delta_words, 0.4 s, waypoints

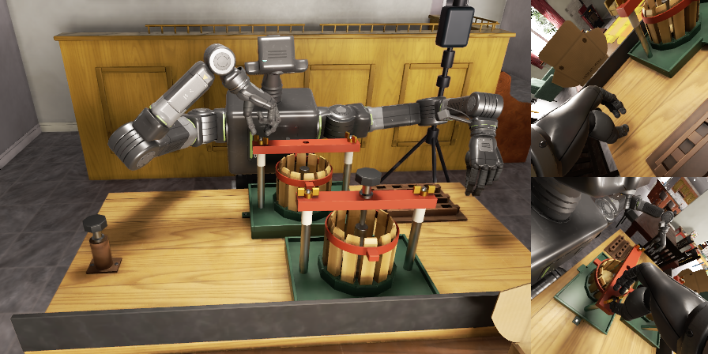R -13 409 1056, 0 100 0, 98 0 20, 21, tips 15 29 125, 23 65 125, 6 65 125, -10 40 66, -21 39 60. L 548 536 963, 0 100 0, 19 0 98, 19, tips 15 -29 125, 24 -64 126, 7 -64 126, -10 -40 66, -21 -39 60. Base. Camera 674, 0 46 89, 100 0 0

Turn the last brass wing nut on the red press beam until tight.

R left 1 down 14 away 1 ccw 13 open 1t500500500i500500500m500500500r500500500l501500499 L right 0t500500500i500500500m500500500r500500500l500500500 B500500500
